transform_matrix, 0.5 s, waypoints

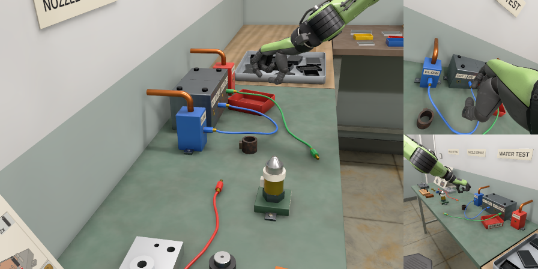R 376 -467 1043, 25 -10 -96, 51 -83 21, 12, tips 17 28 107, 18 66 108, 6 44 74, -10 41 66. Base. Camera 744 526 1417, -16 -88 -45, -98 21 -5
matrix: 0.823 0.510 0.249 0.376 0.545 -0.833 -0.096 -0.467 0.158 0.215 -0.964 1.043; gripper: 0.012; thumb: 0.017 0.028 0.107; index: 0.018 0.066 0.108; middle: 0.006 0.044 0.074; ring: -0.010 0.041 0.066
base: 0.000 0.000 0.000

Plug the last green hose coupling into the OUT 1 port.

matrix: 0.823 0.510 0.250 0.377 0.545 -0.833 -0.096 -0.468 0.159 0.215 -0.963 1.042; thumb: 0.017 0.028 0.106; index: 0.017 0.067 0.108
base: -0.084 -0.006 0.151
